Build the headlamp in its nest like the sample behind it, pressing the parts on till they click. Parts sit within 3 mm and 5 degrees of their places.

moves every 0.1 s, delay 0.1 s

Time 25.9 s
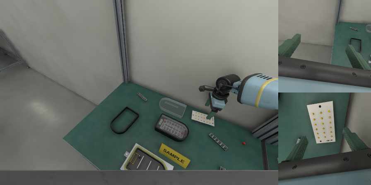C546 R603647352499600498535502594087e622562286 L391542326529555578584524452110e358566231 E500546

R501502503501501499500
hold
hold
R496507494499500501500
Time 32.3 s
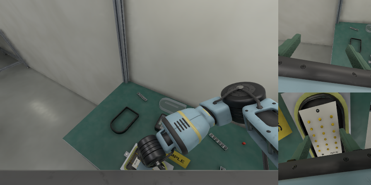C546 R512655283501600500448500415069e578569307 L391542326529555578584524452110e358566231 E500546

hold
R500501501
hold
R500501501500500500510
hold
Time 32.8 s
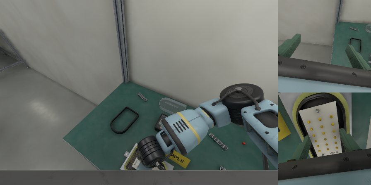C546 R512656283501600500448500415069e578570307 L391542326529555578584524452110e358566232 E500546

hold
R500501500500501500495
hold
hold
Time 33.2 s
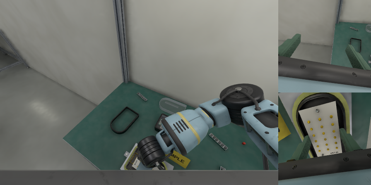C546 R512656283501600499447500415070e578570307 L391542326529555578584524452110e358566231 E500546

hold
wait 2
R500488500
R502478501501501500500
R512477505501510501500
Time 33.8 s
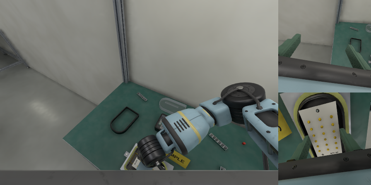C546 R513652284501600500447501415070e579567307 L391542326529555578584524452110e358566231 E500546

R523484508501520502500
R529489510502528502500
R531493511502532502500
R530495511502534503500
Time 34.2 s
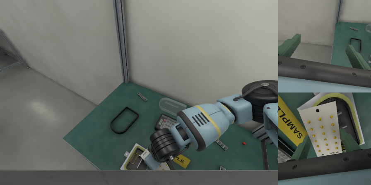C546 R524646288499600503419501442070e595565303 L391542326529555578584524452110e358566231 E500546

R529496511502534504497
R529497510502534504500
R529498510502534505492
R528499511501534505500
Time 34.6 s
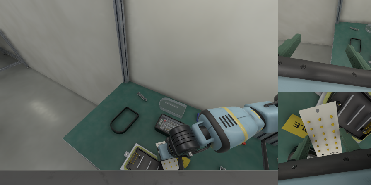C546 R537645292495600508401496490069e612566293 L391542326529555578584524452110e358566231 E500546

R528499511501534505490
R528499510501534506500e530497473
R528499511501533506500
R528500511500533507500
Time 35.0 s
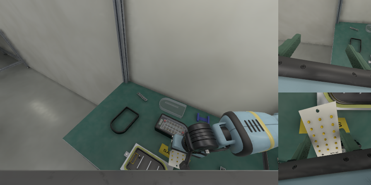C546 R548644296492599512407488535069e623566284 L391542326530555578584524452110e358566231 E500546

R529500511500533507500
R529500511500533507500
R528500510499533508500
R529501510499533509500
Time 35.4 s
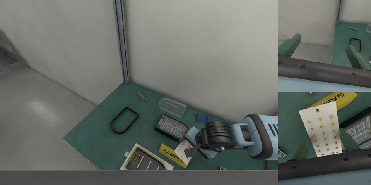C546 R560644301489598516437480575069e634565271 L391542326529555578584524452110e358566231 E500546

R529501511499533509500
R529501511499533509500
R530501512498533509500
R530502511498533510500e509490480
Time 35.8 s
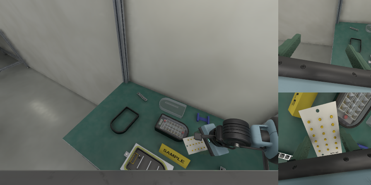C546 R573645306485597521484476596069e641563259 L391542326529555578584524452110e358566231 E500546

R530502511498532510500
R531502511498532510500
R532503512498532511500
R533504513497532511500
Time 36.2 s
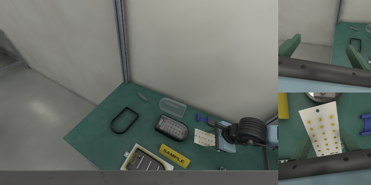C546 R588646311482594527542482589069e645558248 L391541326529555578584524452110e358566231 E500546

R534505512497532511500
R535505513497530511500
R535507512497527511500
R530507511498519508500
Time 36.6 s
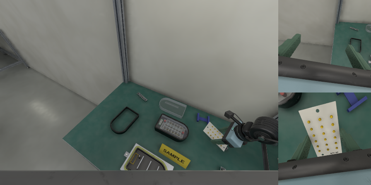C546 R603648317479593531579497562069e646556243 L391541326529555578584524452110e358566231 E500546

R522506508499511504500
R511504504500505501500
hold
hold
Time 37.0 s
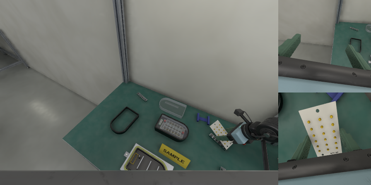C546 R609650319479592533585500553069e646557243 L391541326529555578584524452110e358566231 E500546

hold
hold
R501500498500507500500
R503500495500516501500
R505499492500524501500
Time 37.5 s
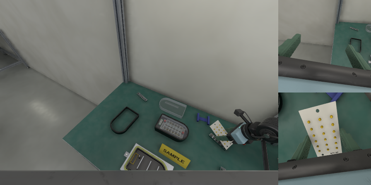C546 R609650318481592534587500550069e646556242 L391541326529555578584524452110e358566231 E500546

R506499490500529500500
R507499490500532500500
R507499489499534500500
R508499489499535500500
